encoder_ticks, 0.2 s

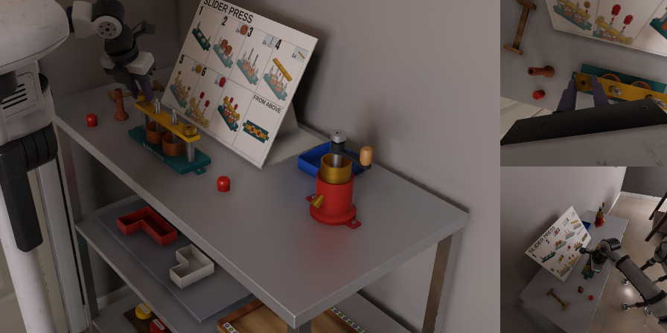R joints -88 106 75 134 88 78 -62, 637 112 106, 38 7 -92, 21 -98 1, 27. Torso joints 595. Base. Camera -301 -924 745, 68 52 -52, 61 -79 -1
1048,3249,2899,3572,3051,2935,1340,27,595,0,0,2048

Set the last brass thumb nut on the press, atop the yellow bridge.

1050,3245,2913,3578,3065,2929,1333,0,595,0,0,2048
